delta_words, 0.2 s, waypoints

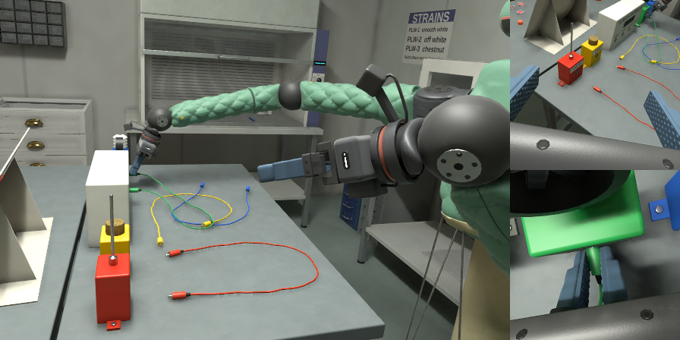R -398 450 1405, -42 90 -12, -29 0 96, 13. L 67 150 524, -69 37 62, 69 7 72, 110. Camera 512, 2 28 96, 100 -7 0

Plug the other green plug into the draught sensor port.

R down 3 near 1 tipaway 0 open 20 L right 0 tipaway 0
